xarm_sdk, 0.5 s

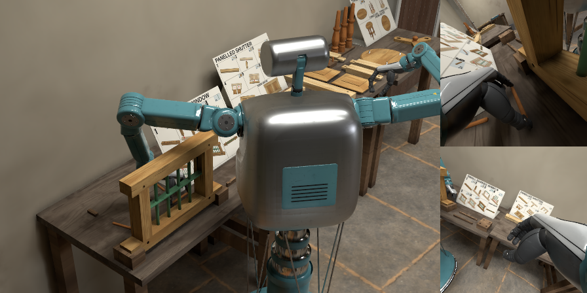R 359 -403 353, -14 33 -93, 77 63 10, 23, tips 15 28 125, 24 66 125, 6 66 125. L 242 387 15, -19 -18 -97, -67 74 0, 60, tips 15 4 124, 16 -98 126, 6 -44 68. Base. Camera -1639 504 1387, 84 -12 -52, -14 -99 0
right.set_servo_cartesian([359.0, -402.8, 352.8, 173.6, -20.0, 131.2])
right.set_gripper_position(208)
right.move_thumb(15.1, 27.6, 124.6)
right.move_index(24.1, 66.0, 125.5)
right.move_middle(6.5, 66.2, 125.0)
left.set_servo_cartesian([241.7, 387.4, 15.5, -179.9, -15.1, -137.9])
left.set_gripper_position(528)
left.move_thumb(15.3, 3.7, 124.2)
left.move_index(15.6, -98.2, 126.1)
left.move_middle(6.1, -43.8, 68.2)
base.move(0.0, 0.0, 0.0)

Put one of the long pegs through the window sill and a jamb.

right.move_thumb(15.2, 27.4, 124.6)
right.move_index(24.1, 66.1, 125.5)
right.move_middle(6.5, 66.3, 125.0)
left.set_servo_cartesian([239.3, 391.9, 15.5, -180.2, -14.7, -137.8])
left.set_gripper_position(499)
left.move_thumb(15.3, 1.7, 124.2)
left.move_index(15.6, -97.2, 126.1)
left.move_middle(6.8, -43.7, 69.0)
